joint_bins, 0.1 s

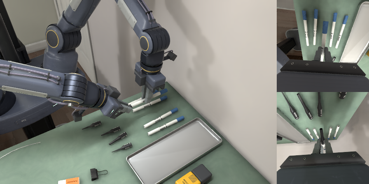R joints -17 52 25 87 -7 26 -46, 474 199 97, 10 68 -73, -99 14 0, 14. L joints 16 26 14 89 -21 67 -93, 485 280 98, -1 -11 -99, 99 -14 0, 11. Torso joints 501. Camera 947 -128 728, -56 45 -70, 64 77 -1

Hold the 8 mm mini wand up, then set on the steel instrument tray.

116 128 118 119 125 143 137 0 128 128 128 128 128 128 128 0 128
